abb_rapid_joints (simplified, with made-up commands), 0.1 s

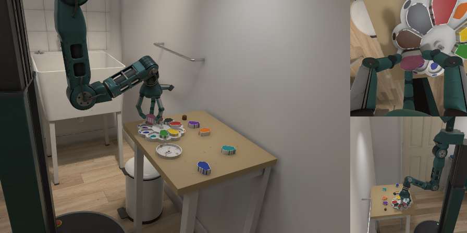R joints -13 -4 120 30 -89 135, 363 124 853, 0 0 -100, -42 -91 0, 42, tips 0 -24 152, 33 19 152, -22 13 153. Torso joints 708. Base. Camera 127 -958 1344, 28 87 -41, 96 -28 7
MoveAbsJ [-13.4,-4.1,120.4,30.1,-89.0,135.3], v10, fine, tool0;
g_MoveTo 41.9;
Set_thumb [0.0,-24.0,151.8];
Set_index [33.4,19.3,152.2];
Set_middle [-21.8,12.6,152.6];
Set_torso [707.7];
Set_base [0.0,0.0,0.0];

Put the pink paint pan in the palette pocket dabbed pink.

MoveAbsJ [-13.3,-4.4,119.5,30.2,-88.0,134.5], v40, fine, tool0;
g_MoveTo 27.1;
Set_thumb [0.0,-14.1,147.9];
Set_index [24.5,14.3,149.9];
Set_middle [-5.1,3.0,144.4];
